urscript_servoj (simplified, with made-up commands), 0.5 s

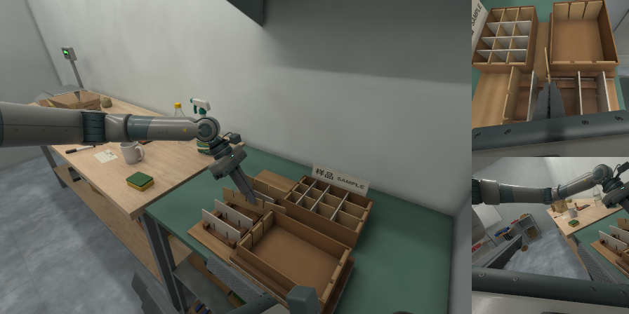R joints -4 11 6 133 -82 93 -17, 350 -60 231, -3 99 -13, 83 -5 -56, 128. L joints 59 35 -71 87 -97 57 -33, 680 88 85, 15 -57 -81, -97 -26 0, 2. Torso joints 825. Camera 266 -288 573, 58 63 -51, 71 -70 -4
right: servoj([-0.0704, 0.1991, 0.1070, 2.3130, -1.4341, 1.6164, -0.2987])
right: rq_move(0)
left: servoj([1.0238, 0.6156, -1.2352, 1.5169, -1.6863, 0.9979, -0.5778])
left: rq_move(251)
set_torso([0.825])

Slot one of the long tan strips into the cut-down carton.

right: servoj([-0.0740, 0.1987, 0.1059, 2.3135, -1.4353, 1.6168, -0.2985])
left: servoj([1.1279, 0.6166, -1.2134, 1.6104, -1.6579, 1.1035, -0.4752])
left: rq_move(255)
